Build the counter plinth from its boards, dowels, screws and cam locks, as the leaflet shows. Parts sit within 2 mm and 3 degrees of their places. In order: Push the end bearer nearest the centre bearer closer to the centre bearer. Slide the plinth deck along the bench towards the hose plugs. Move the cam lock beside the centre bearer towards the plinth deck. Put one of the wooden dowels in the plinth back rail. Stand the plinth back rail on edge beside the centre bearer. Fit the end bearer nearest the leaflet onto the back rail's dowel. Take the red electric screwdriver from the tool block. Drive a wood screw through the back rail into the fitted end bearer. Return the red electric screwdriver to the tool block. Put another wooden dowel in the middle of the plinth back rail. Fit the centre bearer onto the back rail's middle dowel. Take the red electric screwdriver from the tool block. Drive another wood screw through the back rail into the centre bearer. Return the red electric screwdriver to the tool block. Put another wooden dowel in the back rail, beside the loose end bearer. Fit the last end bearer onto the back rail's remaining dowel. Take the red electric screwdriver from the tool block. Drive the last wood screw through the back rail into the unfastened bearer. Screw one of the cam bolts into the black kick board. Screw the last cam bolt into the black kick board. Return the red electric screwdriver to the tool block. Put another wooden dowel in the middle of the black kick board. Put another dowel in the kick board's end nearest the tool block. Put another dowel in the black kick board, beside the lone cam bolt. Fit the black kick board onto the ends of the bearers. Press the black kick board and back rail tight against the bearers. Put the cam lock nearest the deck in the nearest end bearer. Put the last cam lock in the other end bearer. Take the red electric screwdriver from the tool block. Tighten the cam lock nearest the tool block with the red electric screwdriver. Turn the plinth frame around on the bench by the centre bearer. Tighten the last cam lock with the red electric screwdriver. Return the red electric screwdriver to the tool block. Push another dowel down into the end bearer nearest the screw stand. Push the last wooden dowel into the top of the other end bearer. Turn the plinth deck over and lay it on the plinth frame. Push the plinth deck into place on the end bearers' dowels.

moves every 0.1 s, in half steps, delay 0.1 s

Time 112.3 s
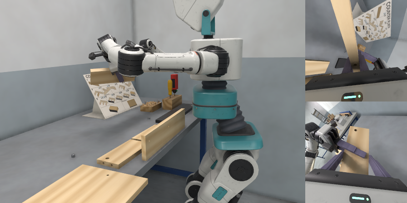C512 R461534566455553428477571567100e539532662 L459541571511566574476430567017e483512455

hold
R500498500499502501526
L501502499
hold
R500500503501500501500
hold
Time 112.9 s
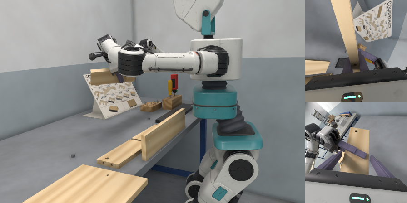C512 R461533566454552428477571566125e539531662 L459541571511567574476430567017e483513455

hold
R500496503
R497486511
R494476523
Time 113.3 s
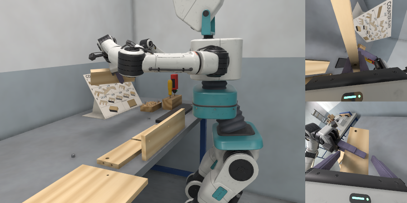C512 R461533566454553429477571567126e539531662 L459541571511567574476430567017e483513455

R493470530
R494464534
R494460540
R496468533
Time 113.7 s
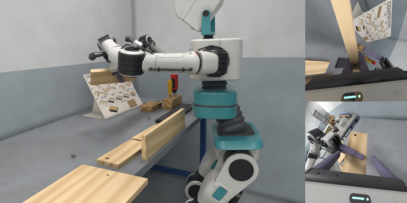C512 R459526573454553428477571567126e540528663 L459541571511566574476430567017e483513455

R499484516
hold
R500500500
hold
